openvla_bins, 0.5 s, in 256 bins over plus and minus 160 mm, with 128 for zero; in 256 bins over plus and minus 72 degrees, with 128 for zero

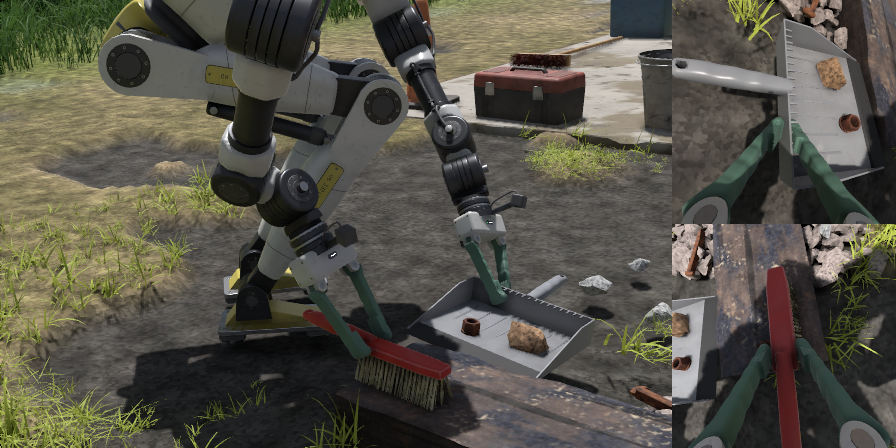R 51 175 1284, 50 86 -1, -65 37 -67, 35. L 305 134 1570, 23 92 -33, -74 -6 -67, 2. Camera 724, -6 -95 -32

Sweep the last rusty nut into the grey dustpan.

165 114 168 128 128 128 53 128 128 128 128 128 128 0
